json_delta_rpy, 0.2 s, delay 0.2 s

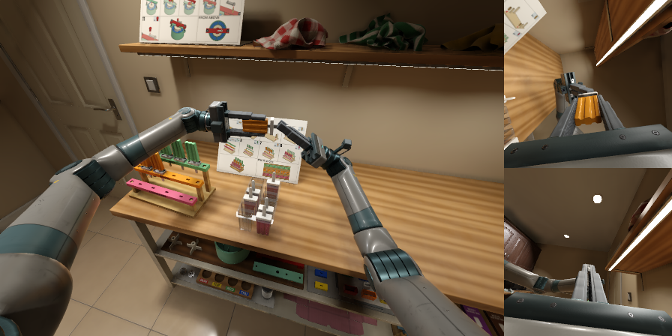R 716 73 1225, -10 82 56, 100 9 3, 5. L 711 136 1222, 4 -100 1, -3 1 100, 46. Base. Head 14 37. Camera 142 23 1490, 77 20 -61, 25 -97 0

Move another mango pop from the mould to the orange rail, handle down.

{"right": {"position": {"x": -0.3, "y": 0.8, "z": -0.5}, "rotation": {"roll": -0.1, "pitch": -0.4, "yaw": 0.0}, "grip": 0.20}, "left": {"grip": 0.33}}
